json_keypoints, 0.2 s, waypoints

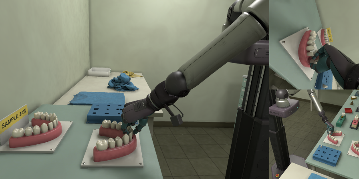R 495 168 53, 9 -47 -88, 99 16 1, 5, tips 14 32 124, 16 60 125, 6 45 63, -10 43 56, -22 42 51. Base. Camera 529 755 352, -7 -97 -24, -100 6 4
{"arm": {"points": [484.1, 225.2, 158.2, 482.5, 166.4, 52.9, 507.4, 170.5, 53.2], "thumb": [14.4, 32.4, 123.9], "index": [15.6, 60.1, 124.8], "middle": [6.4, 45.2, 63.1], "ring": [-10.4, 42.6, 56.2], "little": [-21.9, 41.5, 51.3]}, "base": [0.0, 0.0, 0.000]}

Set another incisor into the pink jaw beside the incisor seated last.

{"arm": {"points": [483.9, 224.6, 163.5, 480.2, 165.5, 58.2, 508.2, 170.1, 58.5], "thumb": [14.4, 29.4, 123.9], "index": [15.6, 63.1, 124.8], "middle": [6.3, 45.3, 63.2], "ring": [-10.7, 42.9, 56.0], "little": [-21.5, 41.5, 51.3]}, "base": [0.0, -0.1, 0.000]}
